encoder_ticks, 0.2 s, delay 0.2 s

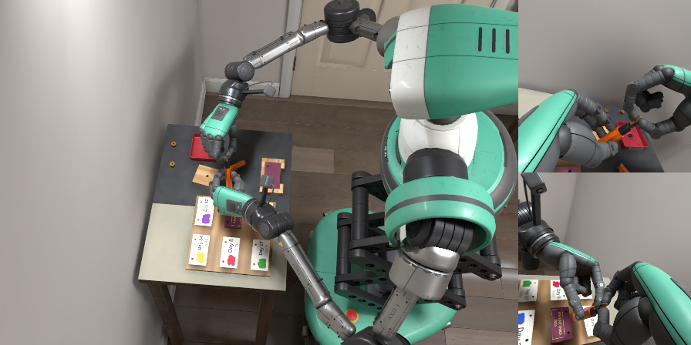R joints 65 49 -63 101 109 -44 -27, 505 -26 851, -14 47 -87, 49 80 35, 0, tips 18 36 106, 20 54 108, 6 43 72, -9 40 64, -21 39 58. L joints 28 44 -45 121 18 -31 99, 497 0 821, 15 -87 -46, -98 -17 0, 10, tips 15 -31 126, 24 -57 126, 5 -56 126, -10 -43 57, -21 -39 54. Torso joints 181. Base. Camera 381 687 1988, 3 -52 -85, -99 -11 4
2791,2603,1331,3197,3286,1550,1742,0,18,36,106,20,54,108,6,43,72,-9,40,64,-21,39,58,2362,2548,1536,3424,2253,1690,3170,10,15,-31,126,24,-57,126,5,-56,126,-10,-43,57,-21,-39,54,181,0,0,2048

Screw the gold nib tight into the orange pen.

2902,2662,1193,3342,2872,1603,2503,0,18,41,104,20,46,104,6,43,68,-10,40,60,-20,40,54,2362,2549,1537,3423,2252,1691,3170,0,17,-56,117,21,-47,122,5,-44,119,-10,-42,57,-21,-39,54,182,0,0,2048
